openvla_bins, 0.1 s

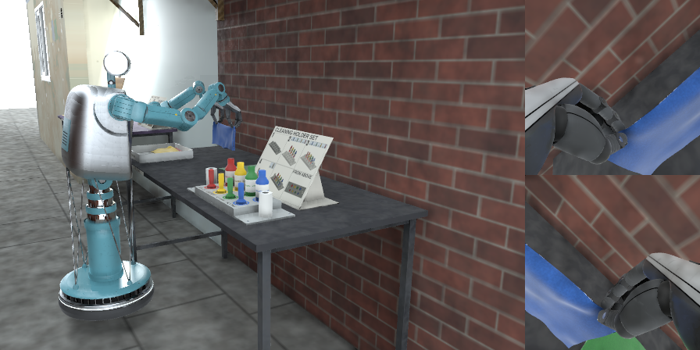R -158 -266 2608, -1 98 21, 86 -10 50, 1, tips 16 41 123, 20 57 125, 4 55 124. L -260 -304 2775, -1 98 22, -86 10 -50, 0, tips 17 -42 122, 22 -58 124, 5 -55 123. Base. Camera 532, 0 -98 -22

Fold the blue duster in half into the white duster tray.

128 128 128 128 128 128 0 128 128 128 128 128 128 128 128 128 128 128 128 128 128 128 0 128 128 128 128 128 128 128 128 128 128 128 128
